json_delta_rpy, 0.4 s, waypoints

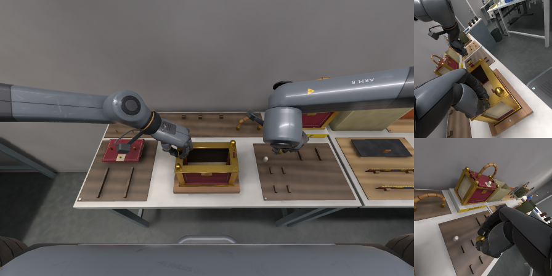R 408 -238 934, 0 -1 -100, 52 -85 1, 11, tips 17 33 123, 25 61 125, 6 60 124, -14 43 56. L 393 87 927, 1 0 -100, 0 100 0, 0, tips 17 -37 123, 24 -52 124, 6 -53 124, -14 -43 56. Base. Head 0 55. Camera 121 -1 1405, 57 0 -82, 0 -100 0

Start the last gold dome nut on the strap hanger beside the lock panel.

{"right": {"position": {"x": -33.6, "y": 95.6, "z": 32.2}, "rotation": {"roll": 0.0, "pitch": 0.5, "yaw": 0.5}, "grip": 0.00, "thumb": {"thumb_x": 1.0, "thumb_y": 14.0, "thumb_z": -5.0}, "index": {"index_x": -1.0, "index_y": -8.0, "index_z": -3.0}, "middle": {"middle_x": 0.0, "middle_y": -7.0, "middle_z": -3.0}, "ring": {"ring_x": 0.1, "ring_y": -0.3, "ring_z": 0.2}}, "left": {"position": {"x": 1.0, "y": 1.2, "z": -4.9}, "rotation": {"roll": 0.0, "pitch": 0.2, "yaw": 0.3}, "thumb": {"thumb_x": 8.4, "thumb_y": -37.1, "thumb_z": -21.1}, "index": {"index_x": -2.0, "index_y": 21.6, "index_z": -11.9}, "middle": {"middle_x": 0.0, "middle_y": 18.4, "middle_z": -10.3}, "ring": {"ring_x": 0.1, "ring_y": 0.0, "ring_z": -0.1}}, "head": {"pan": 0.1, "tilt": 0.0}}
